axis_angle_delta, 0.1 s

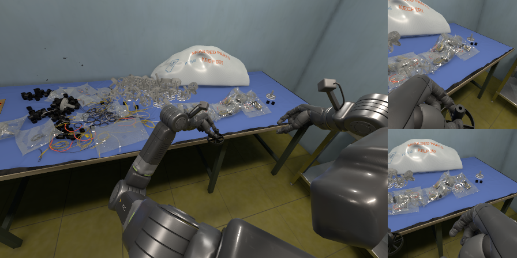R 509 78 296, -4 55 -83, 100 7 0, 21, tips 15 21 124, 16 72 125, 6 43 74, -10 40 66, -21 39 60. L 511 286 162, 22 -67 -71, -95 -31 0, 2, tips 16 -35 124, 16 -59 125, 6 -45 63, -10 -43 56, -22 -41 51. Camera -17 167 633, 70 28 -65, 44 -89 9

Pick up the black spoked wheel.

right position: -0.9 1.4 -0.4; rotation: 0.99 0.05 0.10 7.2; gripper: 2.1; thumb: 0.0 0.0 0.0; index: 0.0 0.0 0.0; middle: 0.0 0.0 0.0; ring: 0.0 0.0 -0.1; little: 0.0 0.0 0.0
left position: -1.1 -6.1 2.6; rotation: 0.00 0.00 -1.00 6.0; gripper: 0.0; thumb: 0.2 -1.6 -0.6; index: 0.2 1.5 -0.6; middle: 0.0 0.0 0.0; ring: 0.0 0.0 0.0; little: 0.0 0.0 0.0
